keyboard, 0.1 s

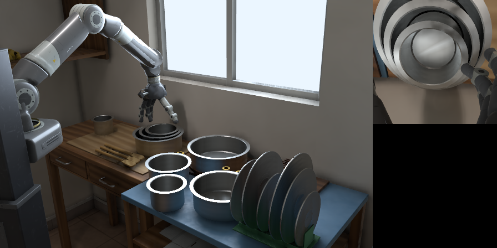R -153 575 1691, 6 100 -4, -74 7 67, 147, tips 0 -113 163, 30 91 177, 0 57 178, -30 89 177. Base. Camera 721, -1 34 94, 100 4 0

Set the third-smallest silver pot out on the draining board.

> d15 s12 e2 x1
